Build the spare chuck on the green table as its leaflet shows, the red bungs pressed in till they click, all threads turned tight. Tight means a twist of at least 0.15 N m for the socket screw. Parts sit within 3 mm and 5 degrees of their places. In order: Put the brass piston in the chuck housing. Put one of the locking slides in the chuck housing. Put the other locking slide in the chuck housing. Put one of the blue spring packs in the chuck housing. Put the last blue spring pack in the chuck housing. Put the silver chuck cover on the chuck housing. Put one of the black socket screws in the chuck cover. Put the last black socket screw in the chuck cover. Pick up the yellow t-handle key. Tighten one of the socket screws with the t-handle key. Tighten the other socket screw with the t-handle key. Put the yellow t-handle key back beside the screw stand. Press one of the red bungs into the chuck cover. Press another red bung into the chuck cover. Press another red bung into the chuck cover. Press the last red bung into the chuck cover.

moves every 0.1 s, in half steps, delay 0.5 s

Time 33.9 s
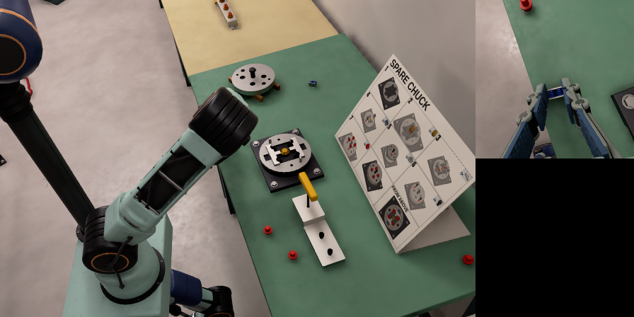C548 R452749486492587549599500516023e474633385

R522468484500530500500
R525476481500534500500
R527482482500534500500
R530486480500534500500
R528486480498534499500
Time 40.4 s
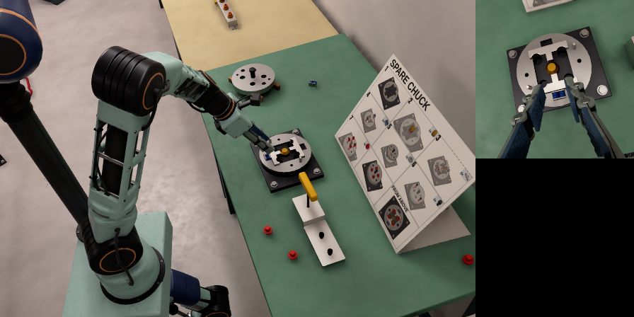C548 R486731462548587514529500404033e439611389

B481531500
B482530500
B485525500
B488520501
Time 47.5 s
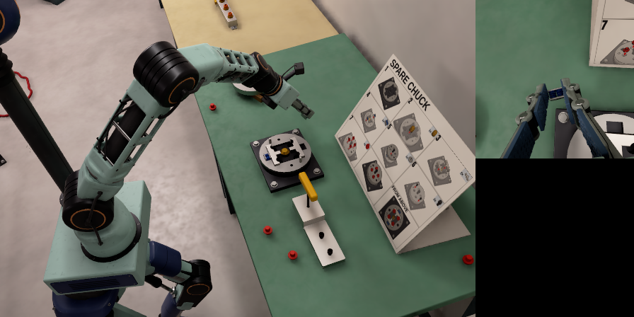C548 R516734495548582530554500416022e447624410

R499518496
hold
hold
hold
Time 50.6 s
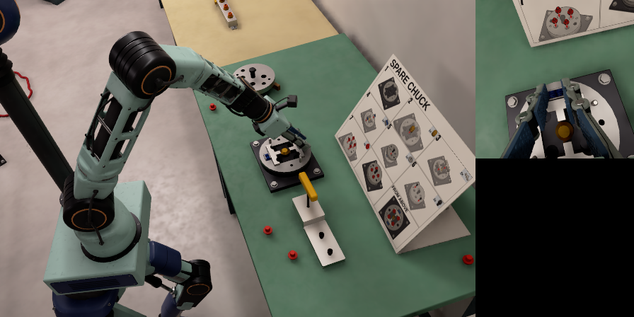C548 R511741470554583516529499404022e439619410

hold
hold
hold
hold
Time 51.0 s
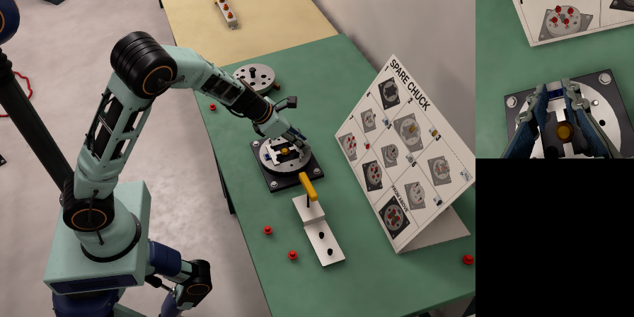C548 R511741470554583516529499404022e440619410

R500500500500500500510
hold
hold
R501502498
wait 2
R500484500501498503500
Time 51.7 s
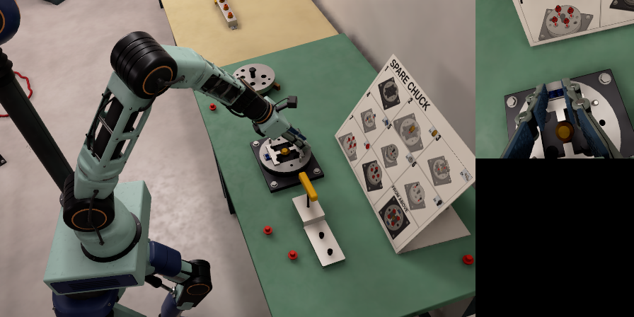C548 R511741471554583516529499404027e440619410

R499468504501496503500
R491466520505488504500
R482476534509480505503
R477482543510472508500
R474488548510470508503
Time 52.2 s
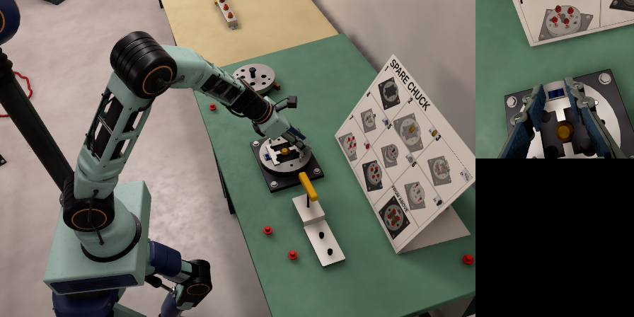C548 R511741470554583516529499404032e440619410

R476492549510468508500
R476494549510468508500
R477496545510468508500
R476496547511466506505
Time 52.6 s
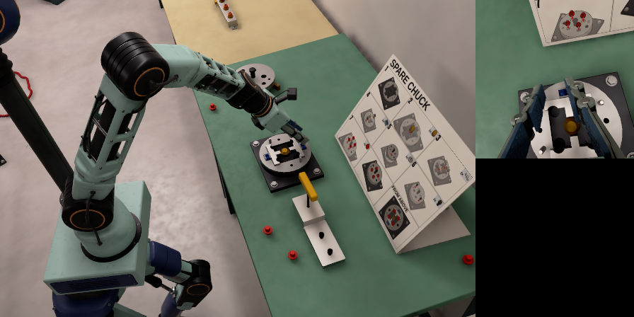C548 R510736473551584522535503407033e437616406

R476496549510466503500
R476498547510466501503
R474498548511466497500
R474498548512468496500
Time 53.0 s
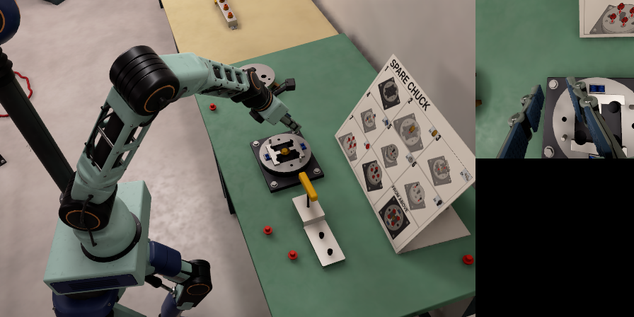C548 R503733485537584540558513419038e443620397

R472498552513470494500
R472498554514470490504
R472498554516474484500
R471500556520476483500
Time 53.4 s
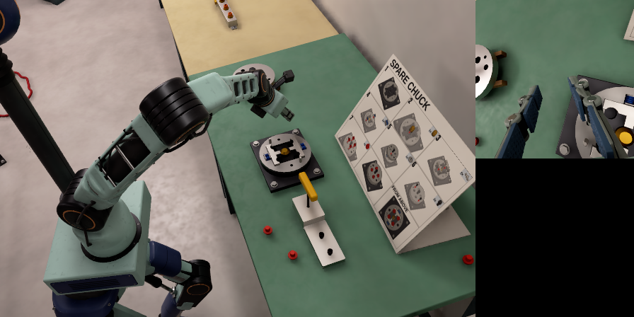C548 R498732496523582553576520438045e455630387

R471502556523480482500
R470504553523482482500
R466500554525484483500e442434612
R472498552527490482500e450456608
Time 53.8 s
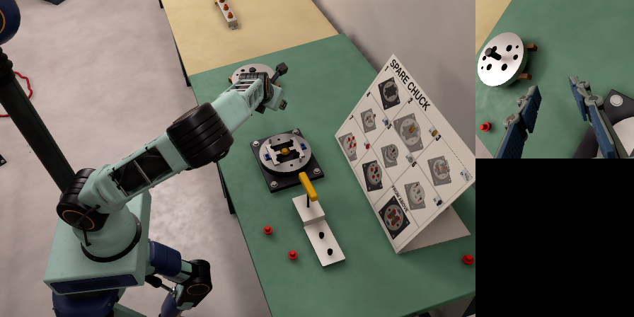C548 R493732505514576563588520456047e463641384

R479496552529494482500e477492583
R477504551530494485500
R474512553530494487500
R476518549527496488500
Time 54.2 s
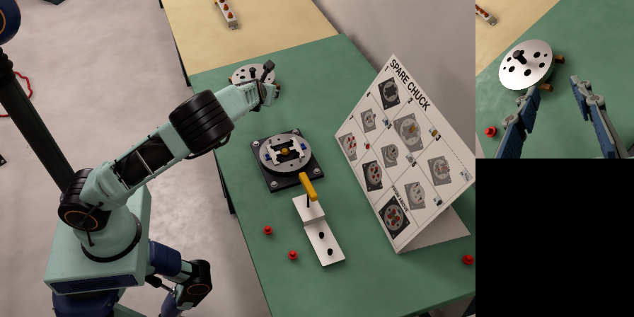C548 R485732519510563577597512477049e462637395

R483522532520498492500
R491524514512498496500
R496514505
R499506502502500501500
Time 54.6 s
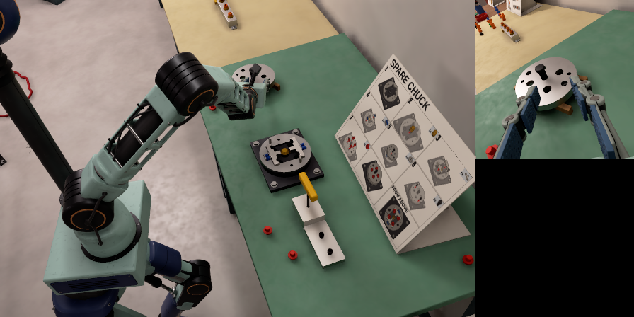C548 R479733531511543590599505486049e456635414

hold
hold
R500498513500500500488
R501498528
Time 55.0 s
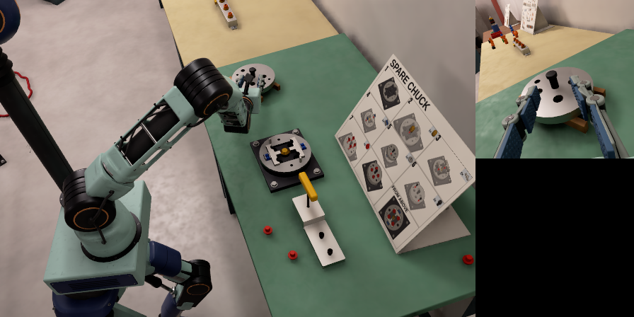C548 R475737538511528595599500489049e462645421

R501500542
R502502547500498500500
R502500545
R503502535
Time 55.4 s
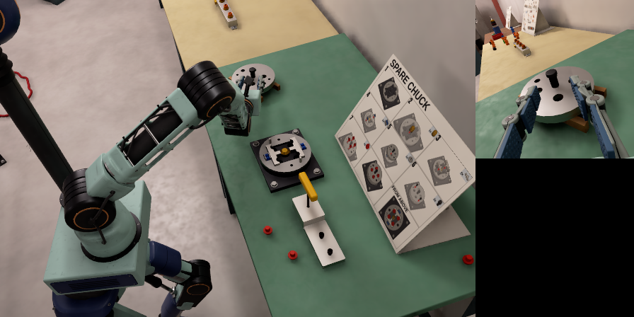C548 R475738538510527596599500489049e462646422

R500512519
R500522506
R502526501
R500524500
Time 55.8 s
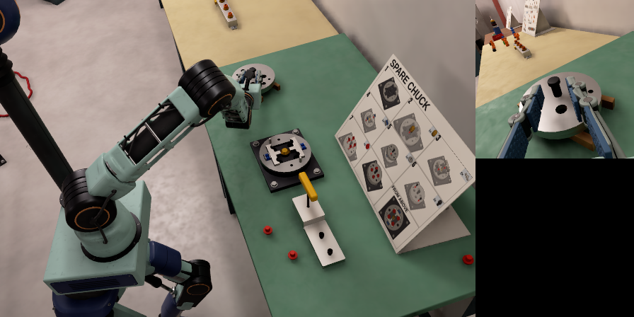C548 R475738547510527596599500490037e462649426

R500514500
hold
hold
R500502500497500501490
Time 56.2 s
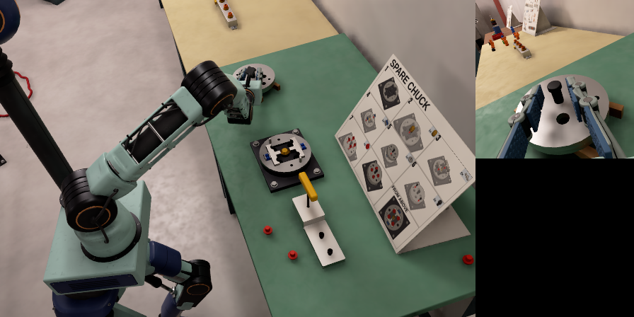C548 R476741552509527596600500490037e462653430

R500502500497500501490
R498502499500500500465
hold
hold
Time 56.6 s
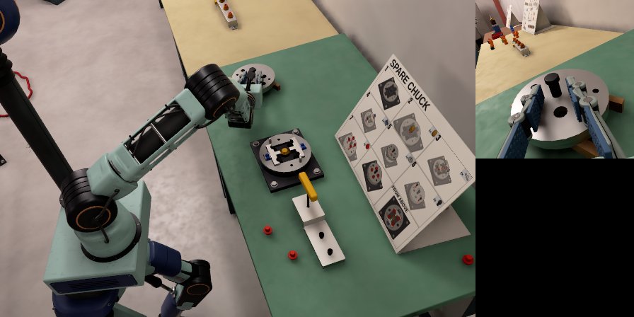C548 R476743552509526596600500490037e463655431

R500502500
hold
hold
R500490500
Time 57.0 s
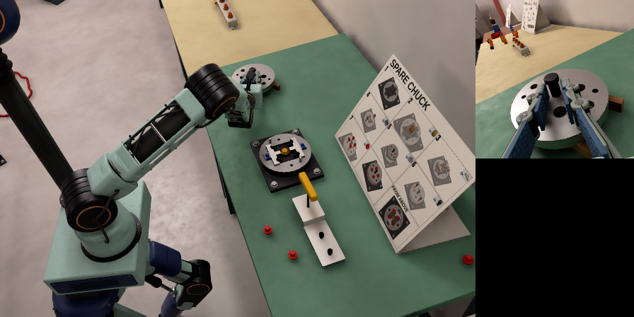C548 R476743552510527596599500490022e463655431

R500478500
R499464496
R501452490
R502448473
R502454448504502499500
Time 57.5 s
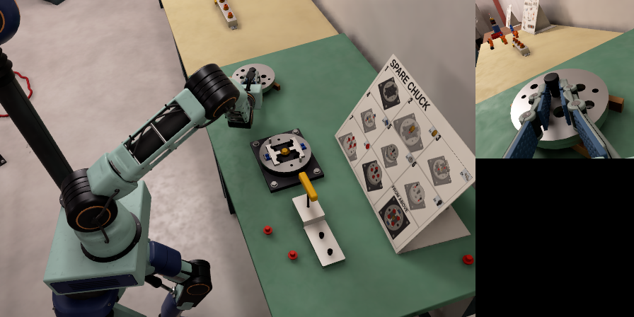C548 R476744552510527596600500490015e463655431

R503462425504504499500
R503466415507504498500
R501474406505504497500
R503474402505504497500e495470437
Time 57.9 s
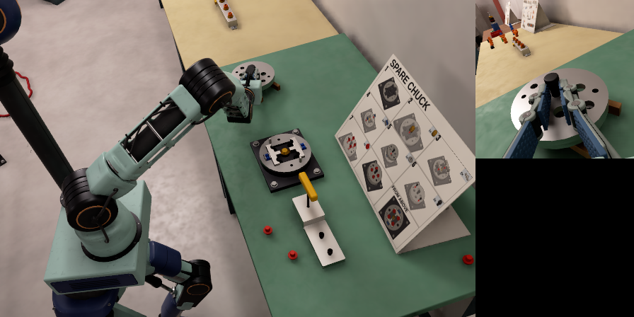C548 R476740550509529595600500490015e461650429

R504476404504506499500
R504480403504506499500
R502480404505504497500
R504480404505506497500
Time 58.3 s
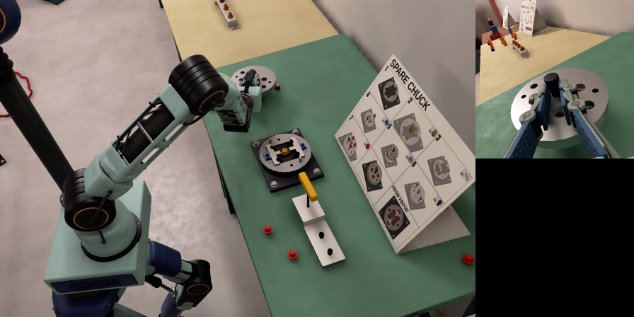C548 R477733533512529595599500487015e459641419

R504482404504506499500
R503484402504506499500
R504486398505506497500
R503488402505506497500
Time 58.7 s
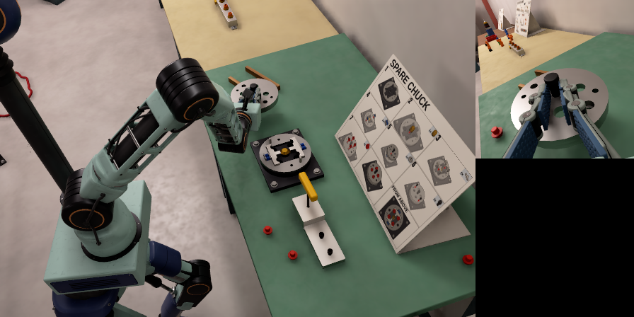C548 R477730514516529594599500483015e456632406

R503492406
R504498411504504499500
R503504427
R501510452504504499500
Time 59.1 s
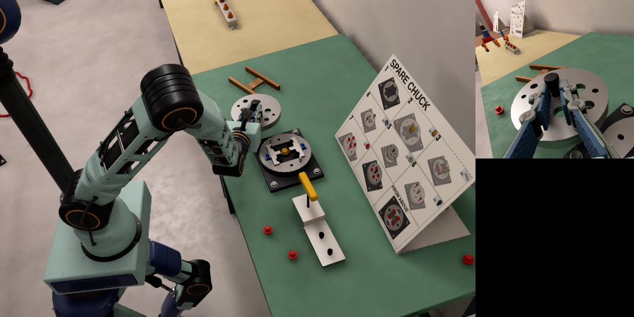C548 R478727490521528594598500478015e452627395

R498514474
R497514489
hold
R499496497
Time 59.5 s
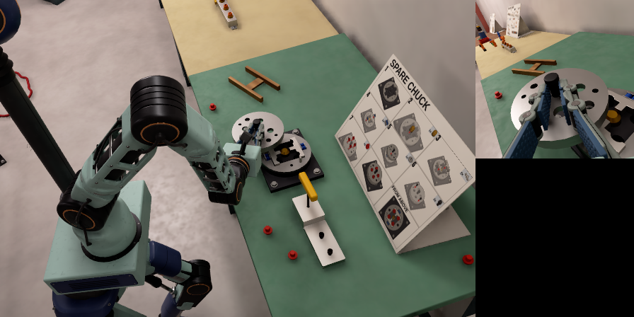C548 R479727470524527593597500475015e448624384

hold
R499494497505500497500
hold
hold
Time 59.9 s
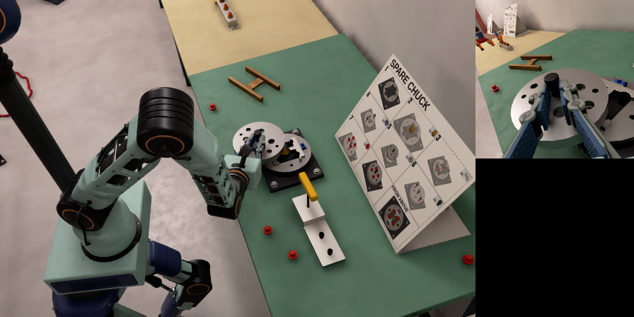C548 R479732465525527593597500474015e451627380

hold
hold
R498490499
R498488499
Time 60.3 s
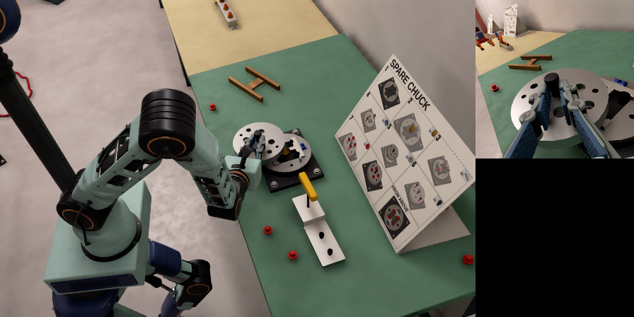C548 R479732465525526593597500474015e451628380

hold
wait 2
R509494497504504499500
R522494497504510499500
R540494494504518499500
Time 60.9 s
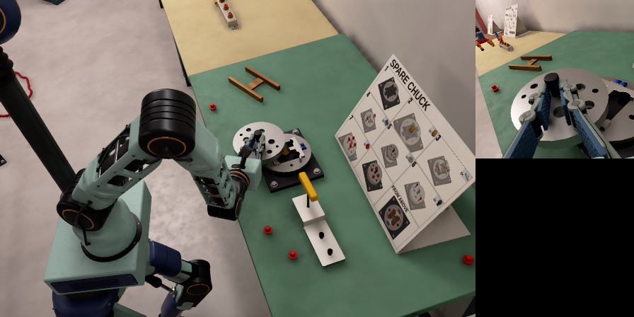C548 R479731465525526593597500474015e451628380

R551494493503524499500
R556496491503526499500
R549496493503522499500
R533498494503516499500
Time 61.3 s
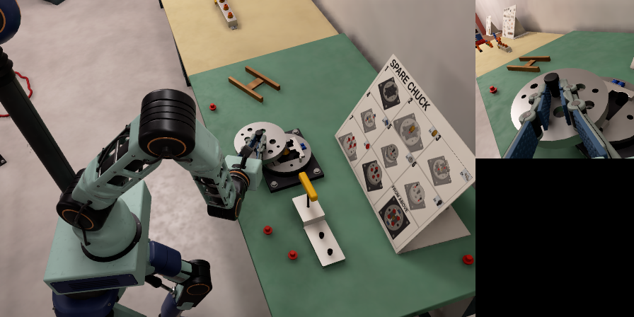C548 R481731465527526593596500472015e451628380

R518498497503510499500
hold
hold
R499492497
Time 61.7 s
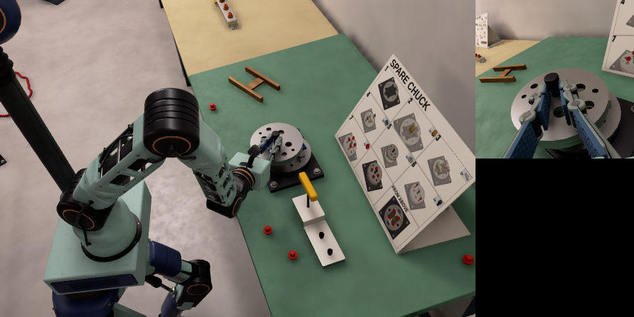C548 R491732464542526587590500457015e453629381

hold
hold
R498494499
R498496499
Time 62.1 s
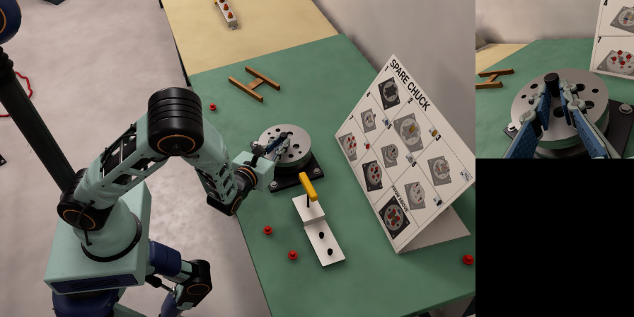C548 R496733463549527583586500449015e454629383

R498500499
R501502498503500497500
R501502498
R498502499
R496502499
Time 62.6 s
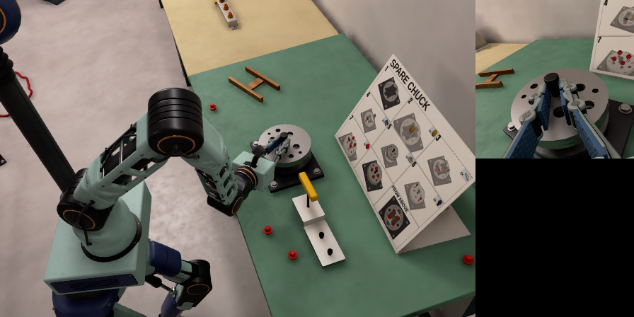C548 R496733463549527583586500449015e454630383

R499502497
R499502497
R498502499
R498502499
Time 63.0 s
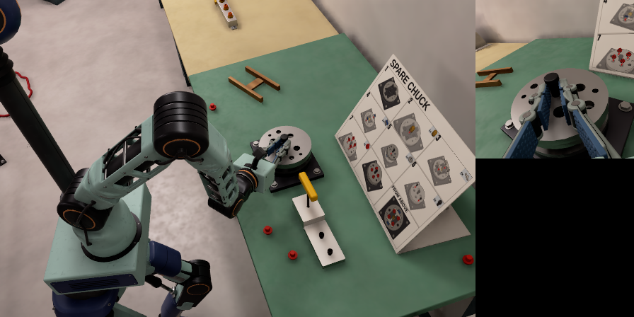C548 R496735463549527583586500449015e456632382

R498500499
R499502497
R499506497
hold
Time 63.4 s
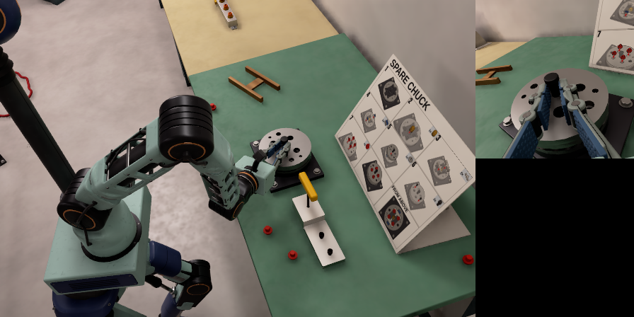C548 R496738463549527583586500449015e458634382

R498494499
hold
hold
hold
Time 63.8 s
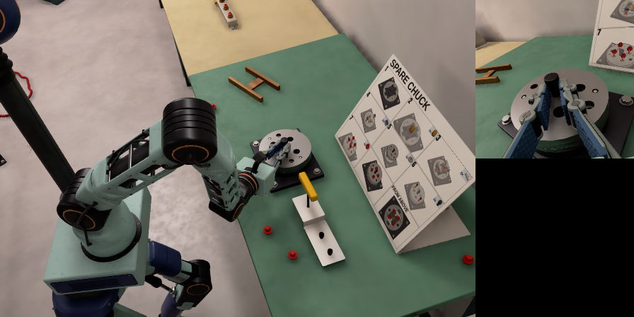C548 R496739463549526583586500449015e459635382

hold
hold
R499498497
R498504499499500502516
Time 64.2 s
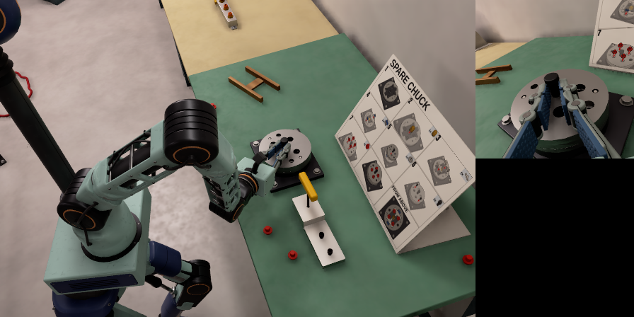C548 R496739463549526583586500449015e459636382

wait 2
R500502500
hold
R501500498
hold
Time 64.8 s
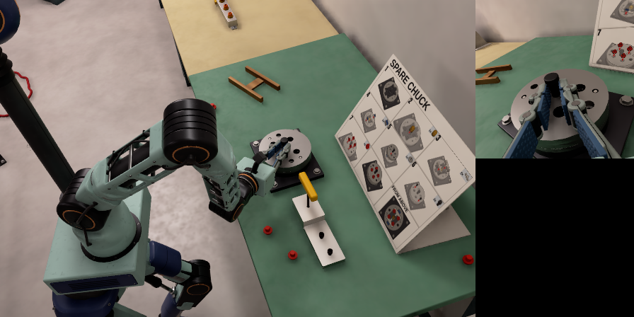C548 R496739463549526583586500449017e459636382

hold
hold
hold
R500502500
